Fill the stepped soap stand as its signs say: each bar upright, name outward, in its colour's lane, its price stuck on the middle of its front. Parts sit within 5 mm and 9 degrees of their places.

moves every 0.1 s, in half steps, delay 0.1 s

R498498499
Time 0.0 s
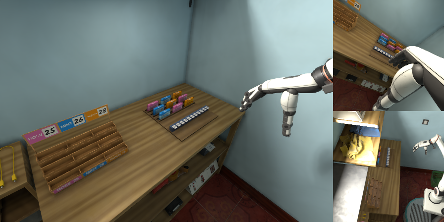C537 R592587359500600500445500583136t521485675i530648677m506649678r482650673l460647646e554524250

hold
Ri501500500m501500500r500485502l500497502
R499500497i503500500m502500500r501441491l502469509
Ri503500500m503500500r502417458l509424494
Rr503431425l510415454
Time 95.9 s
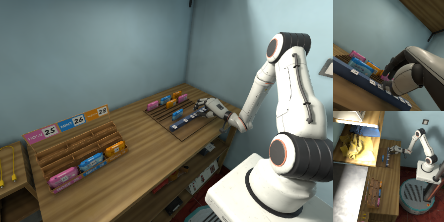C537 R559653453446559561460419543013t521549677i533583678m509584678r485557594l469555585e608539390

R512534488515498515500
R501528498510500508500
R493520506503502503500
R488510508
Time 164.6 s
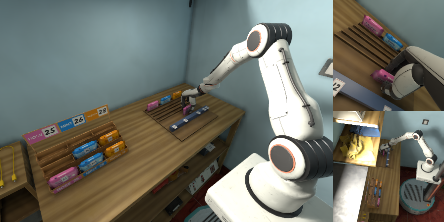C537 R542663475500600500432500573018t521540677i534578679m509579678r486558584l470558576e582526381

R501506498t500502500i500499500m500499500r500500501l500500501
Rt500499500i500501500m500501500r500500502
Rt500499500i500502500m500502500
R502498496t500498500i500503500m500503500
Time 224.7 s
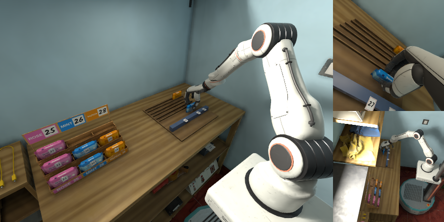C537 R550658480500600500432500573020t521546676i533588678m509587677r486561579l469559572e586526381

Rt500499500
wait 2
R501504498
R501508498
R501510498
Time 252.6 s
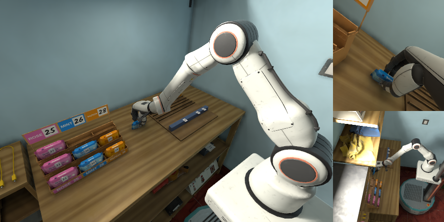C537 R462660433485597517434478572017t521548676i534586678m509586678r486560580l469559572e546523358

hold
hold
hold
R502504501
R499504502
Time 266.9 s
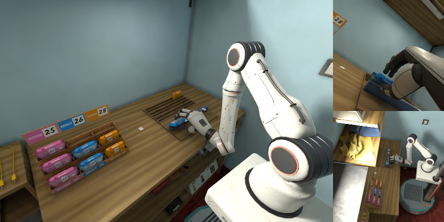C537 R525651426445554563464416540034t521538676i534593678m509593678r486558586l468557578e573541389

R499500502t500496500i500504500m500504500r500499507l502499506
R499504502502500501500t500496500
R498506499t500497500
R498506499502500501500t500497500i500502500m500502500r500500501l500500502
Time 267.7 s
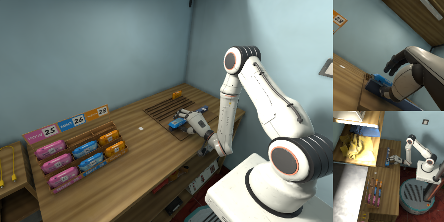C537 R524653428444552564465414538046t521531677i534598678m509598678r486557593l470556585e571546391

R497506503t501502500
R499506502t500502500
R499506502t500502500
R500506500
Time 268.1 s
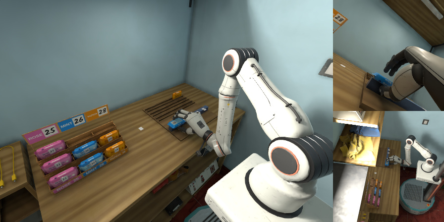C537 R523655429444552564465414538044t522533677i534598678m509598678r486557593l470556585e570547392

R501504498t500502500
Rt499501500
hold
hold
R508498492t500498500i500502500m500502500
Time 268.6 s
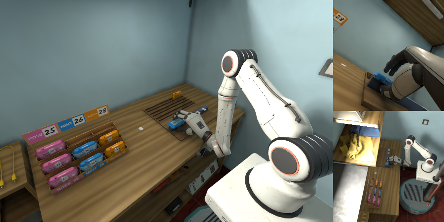C537 R523656429444552564465415539042t521535677i534598678m509598678r486557593l470556585e570548392

R514496488499500497500
R517494485495502496500
R514492488493502495500t500498500i500502500m500502500
R508490492492500494500t500494500i500506500m500506500
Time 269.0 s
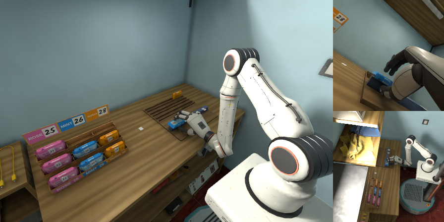C537 R525655426445555563464416541046t521533677i534600678m509600678r486557593l470556585e572545391

R503486499490500492500
R497478503486500486500
R493472506482502482500
R493468506478502480500
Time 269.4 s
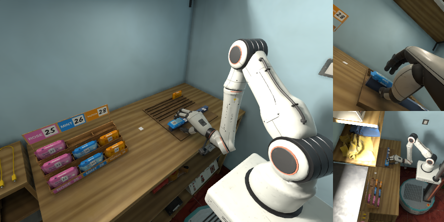C537 R525652427452566557456425550058t521527677i534606678m509606678r486557593l470556585e573531383

R493468506476500479500
R492474508475500477500
R492478510473498476500t500498500i500501500m500501500
R492484510470496479500t500494500i500506500m500506500
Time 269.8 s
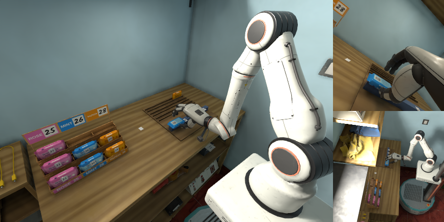C537 R524648428462580546447440560058t521527677i534606678m509606678r486557593l470556585e576512364

R494488510467496480500
R493490512465496479500m500504499
R492492514467496475500
R493494512470498472500
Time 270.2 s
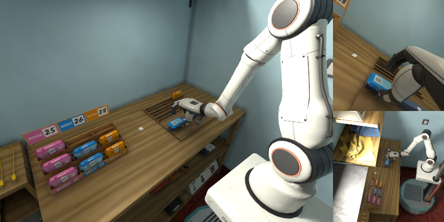C537 R522647430476595520436469570069t521521677i534612678m509612678r486557593l470556585e580505352

R492494510477502473500
R492494508486504477500
R496496505492504484500
R499498502495502491500
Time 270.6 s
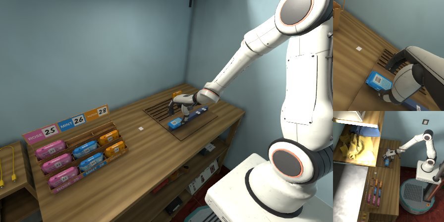C537 R521646431492599508433489574069t521521677i534612678m509612678r486557593l470556585e578503348

hold
R503498499
hold
hold
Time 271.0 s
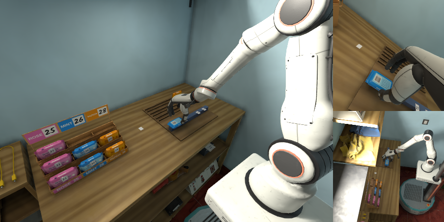C537 R521646431494600506434492574069t521521677i534612678m509612678r486557593l470556585e578503348

R500504500499502497500
R499510502495502496500
R497518501494502493500
R499526502492502492500t500501500i500499500m500499500
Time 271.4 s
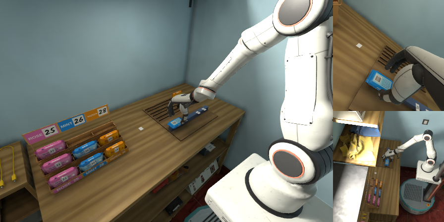C537 R521648431496600504434495575069t521521677i534612678m509612678r486557593l470556585e577504350

R499524502
R502518501t500503500i500497500m500498500
R503510499t500505500i500494500m500495500
R503508499
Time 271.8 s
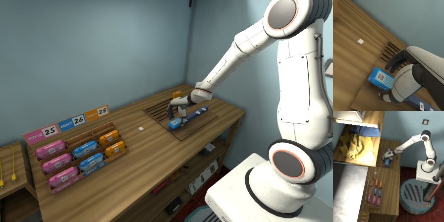C537 R521653431499600501435499576066t521523677i534610678m509610678r486557593l470556585e575506353

Rt500504500i500494500m500496500
Rt500504500i500494500m500496500
Ri500494500m500496500
R501498498t500499500i500499500m500496501
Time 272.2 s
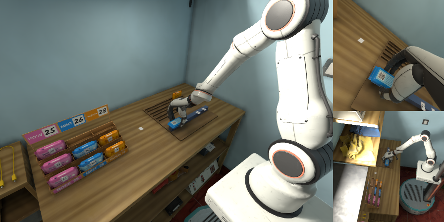C537 R521654431499600501435499576054t521528677i534602679m509604678r486557593l470556585e575507354

Rm500496501
Rm500495500
Rt501504499i499496499m500499499l500500499
Rt501510499i499494499m500498499r500500498l501500497
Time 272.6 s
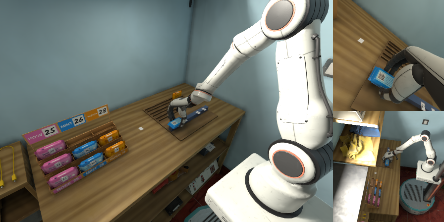C537 R521654431499600501435499576054t521526677i534602678m509601678r486557593l470556585e575507354

Rt501515498i499493499m500496498r500500496l501500496
Ri499493499r500500496l501501496
Ri499492499m499494498r499500496l501501496
Rr499500496l501501497
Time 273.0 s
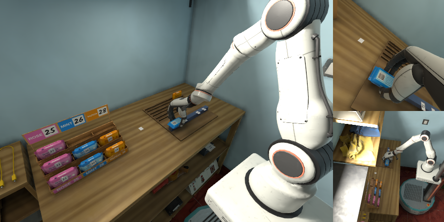C537 R521654431499600501435499576052t521528677i534601678m509601678r486557589l470556580e575507354

Rt501513498r500501496l500501497
R501488498r500501496l500501497
R503476499502500501500
R501470498r500501496l500501497
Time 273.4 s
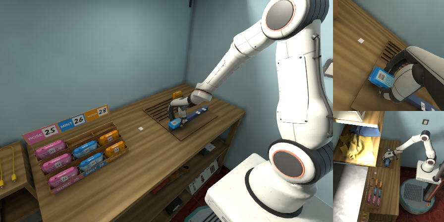C537 R521652431499600502434498576051t521528677i534601678m509601678r486558584l470558576e575506352

R499474497498500499500
R488482497496500498500t500514498r500501497l500501497
R477490499496500498500r499502498
R458494496496498498500
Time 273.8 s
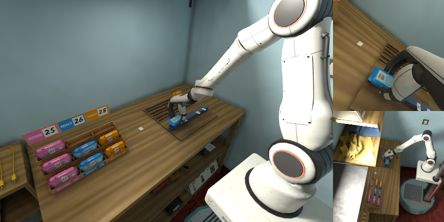C537 R519648431499600500435499576051t520528677i534600678m509601678r486559581l469559573e575505350

R442496493496496498500
R425494493
R414494492500498500500
R422492494504500502500
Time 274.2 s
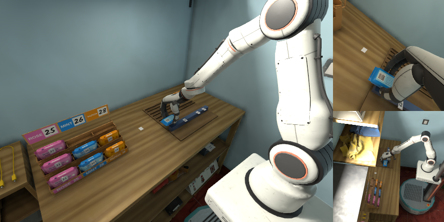C537 R505648430501600498433502574051t520528677i534600678m509601678r486560580l469559572e569507351

R441488497508502501500
R454486496508502501500
R456486497510502502500
R456490497510504502500
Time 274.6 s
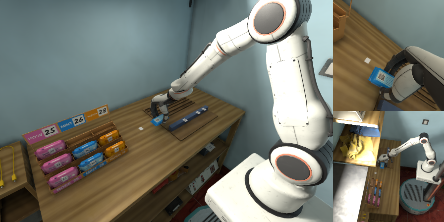C537 R492647429501600503434498575051t520528677i534600678m509601678r486560580l469559572e564509350

R447490497520500498500
R437490495532496492500
R441494497524496488500
R457504499506500490500
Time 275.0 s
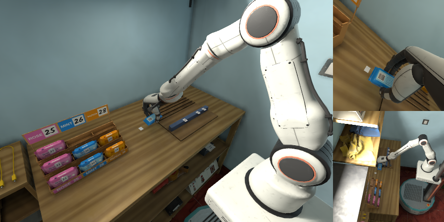C537 R480646429505598519433489573051t520528677i534600678m509601678r486560580l469559572e556511348

R469510502492504494500
R471510503487506499500
R471512503486504503500
R470518505484502506500
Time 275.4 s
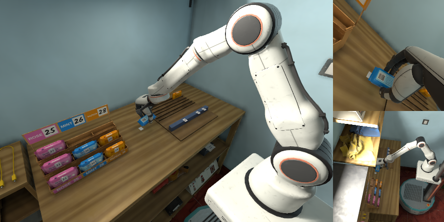C537 R473649430510599514435496576051t520528677i534600678m509601678r486560580l469559572e550516351

R472522506485498509500
R474526504486494512500
R481522503490494513500
R488514504495496511500
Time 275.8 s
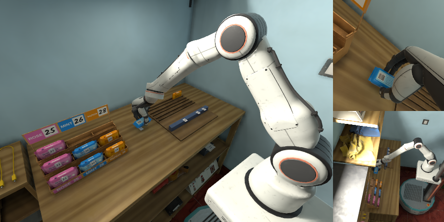C537 R466655430503600503433500575051t520528677i534600678m509601678r486560580l469559572e548521356

R495504502
R500500500498500504500
hold
hold
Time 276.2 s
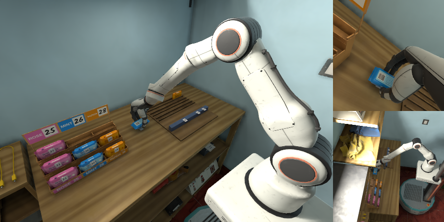C537 R464656430499600501433499574051t520528677i534600678m508601678r486560580l469559572e547522357

hold
hold
hold
R504498500t502513498m500495499r500501499
hold
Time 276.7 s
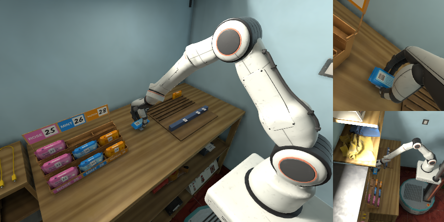C537 R465656430499600501433498574051t520528677i534600678m509601678r486561580l469559572e548522357

hold
hold
R502504496
R502512496
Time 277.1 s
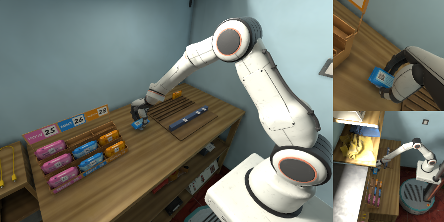C537 R465657430499600501433499574051t520528677i534600678m509601678r486561579l469559572e547522357

R501520498
R501524498
R503524499
R503520499
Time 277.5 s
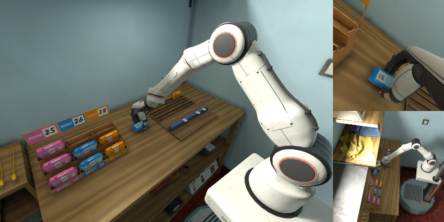C537 R465663430500600500433499574051t520528677i534600678m509601678r486561579l469559572e545525359

R502510501
R503508499
hold
R503502499
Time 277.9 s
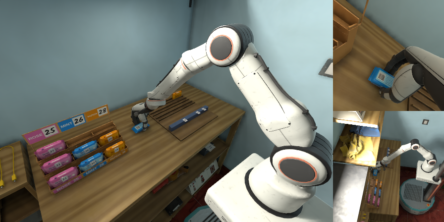C537 R465664430499600501433499574051t520528677i534600678m509601678r486561579l469559572e545526360

R503504499
R503504499
R503506499
hold
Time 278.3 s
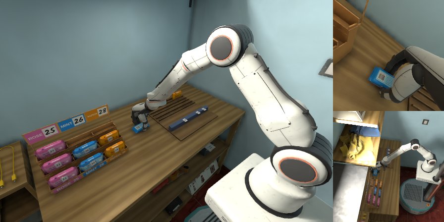C537 R465665430499600501433499574051t520528677i533600678m509601678r486561579l469559572e545526360

R503506499
hold
hold
hold
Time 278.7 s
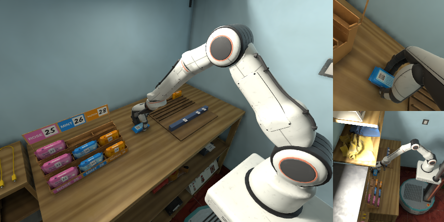C537 R465665430499600501433499574051t520528677i533600678m509601678r486561579l469559572e545526360

hold
R503502499
R503498499
R503494499
R503490499
R502482501
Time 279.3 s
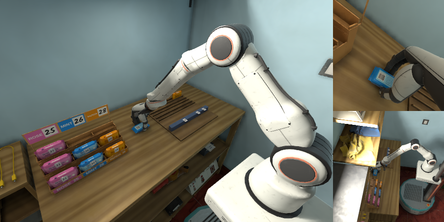C537 R465664430499600501433498574051t520528677i534600678m509601678r486561579l469559572e545525359

R503476499
R503470499
R503464499
R513460499
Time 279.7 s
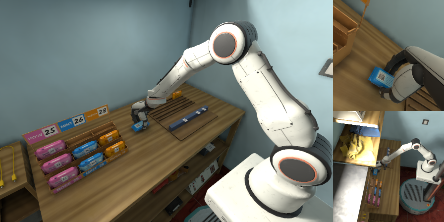C537 R464658430498600502433497574051t520528677i534600678m509601678r486561579l469559572e547522357

R527462498498498499500
R538468498
R538478496
R525488497
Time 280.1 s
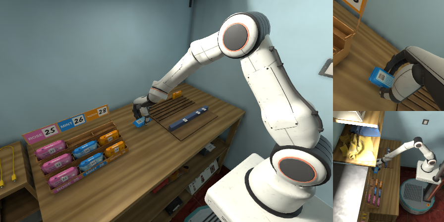C537 R470652430499600502433498574051t520528677i534600678m509601678r486561579l469559572e553517355

R510496498
hold
hold
R510496498
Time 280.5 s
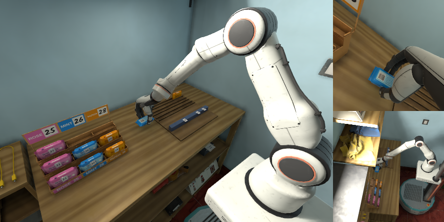C537 R472651430499600501432498574051t520528677i534600678m509601678r486561579l469559572e553516355

R520492498503500499500
R533488499
R544488499504502500500
R555488499
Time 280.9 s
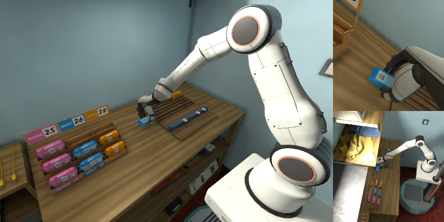C537 R477649430499600503432498574051t520528677i534600678m509601678r486561579l469559572e557513353

R562488498
R565490499500502500500
R562496498
R561498499496500498500
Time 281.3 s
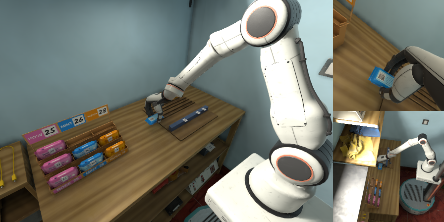C537 R490647431499600504433496574051t520528677i534600678m509601678r486561579l469559572e564509351

R569498501494500500500e531486498
R595506501492500499500
R629512498
R634504500
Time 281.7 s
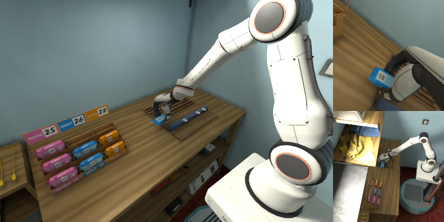C537 R502648431499600502433498574051t521528677i534600678m509601678r486561579l469559572e571506351

R588516496
R539518499503500499500
R524512499
hold
